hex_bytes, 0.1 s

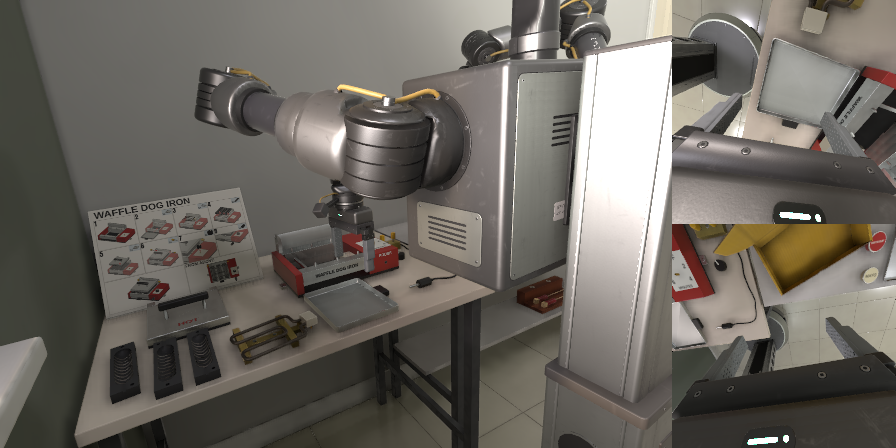R 385 140 1095, 0 100 0, 87 0 50, 110. L 11 309 790, 0 100 0, -53 0 85, 110. Base. Camera 452, -2 27 96, 100 9 0

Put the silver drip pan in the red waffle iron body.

8008008008008008000007AF81F8347FD8038205D1800800800
